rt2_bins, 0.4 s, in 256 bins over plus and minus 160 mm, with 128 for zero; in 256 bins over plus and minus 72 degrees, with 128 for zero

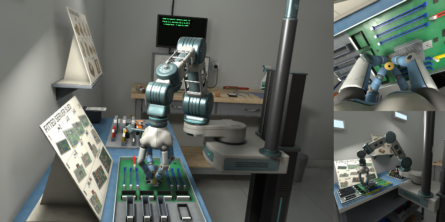R 425 355 68, -1 0 -100, -92 -40 1, 22, tips 0 -20 158, 21 0 157, 0 21 157, -21 0 157. Base. Camera 513 1277 486, -12 -97 -22, -99 11 7

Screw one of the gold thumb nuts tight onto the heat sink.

0 128 128 128 128 128 45 248 128 135 124 116 128 122 128 116 122 139 128 122 128 128 128
